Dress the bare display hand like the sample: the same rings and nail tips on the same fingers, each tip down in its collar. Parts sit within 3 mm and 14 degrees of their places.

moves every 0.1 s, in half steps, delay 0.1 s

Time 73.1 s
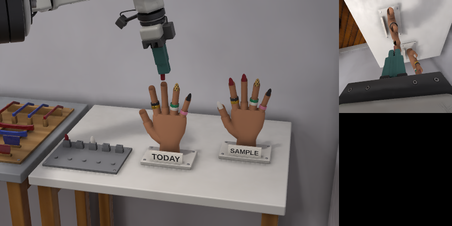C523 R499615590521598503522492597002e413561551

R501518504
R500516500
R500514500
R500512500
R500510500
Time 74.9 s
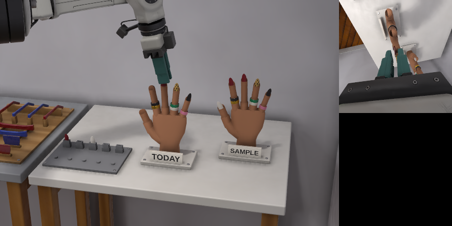C523 R500620590521598504522491597014e414565550

R497478499
R491462501
R475470505e481476501
R456494511498500501500e469490494
R435522518e457508486
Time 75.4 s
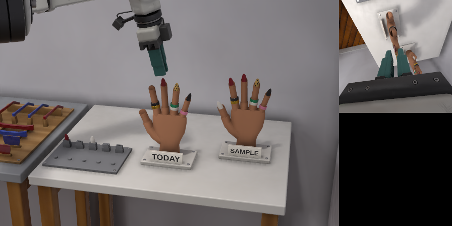C523 R493616592521598503522492597014e410561550

R421546520497500502500e452526479
R413556521498500504500e453530477
R411558519498500504500e454528476
R410556521498500504500e456524474
R410556521497500502500e460526474
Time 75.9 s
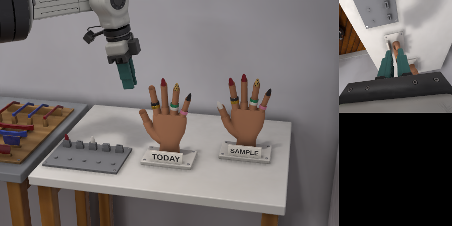C523 R472629597518598501523494597014e397568544

R411556522497500502500e467524477
R413558521498500504500
R413556521498500504500
R411556522498500504500
R411556522498500504500
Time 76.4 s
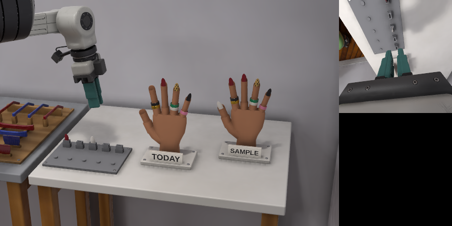C523 R448645603516599499523498597014e390575538

R416554519498500504500e490512490
R431548516497500502500
R450544512
R473542506
R488538503501500502500
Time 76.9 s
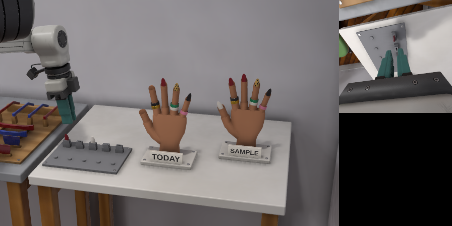C523 R432658606514599496523500597014e390579536

R494522502
hold
R500498500
hold
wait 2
R502514499
